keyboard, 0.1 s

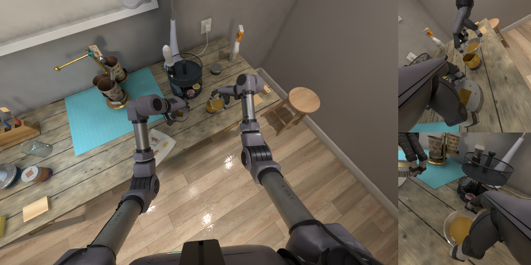R 107 646 426, -26 93 -25, -70 0 71, 74, tips 15 4 124, 25 95 126, 5 91 126, -12 43 55, -28 40 51. L -94 604 331, 0 100 0, -67 0 -74, 67, tips 15 -6 124, 24 -87 125, 5 -89 125, -12 -43 56, -28 -40 51. Base. Camera 754, 0 93 36, 100 0 0

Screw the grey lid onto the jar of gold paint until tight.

R> d1 r2 s16 q2 x15 L> x16
